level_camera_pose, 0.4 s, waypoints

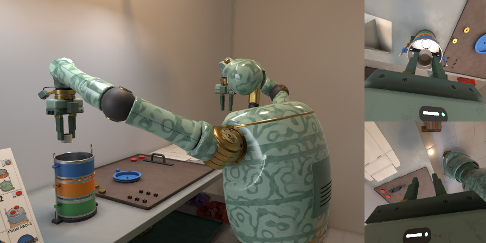R 227 154 1576, 1 100 0, 77 -1 -64, 36. L -380 195 1009, 0 100 -1, 50 1 87, 34. Base. Camera 462, 0 14 99, 100 -1 0
R557539644501600500577499436036 L405549502500600499550501587034 B500500500

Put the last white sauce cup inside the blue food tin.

L405562502500600500550501587033
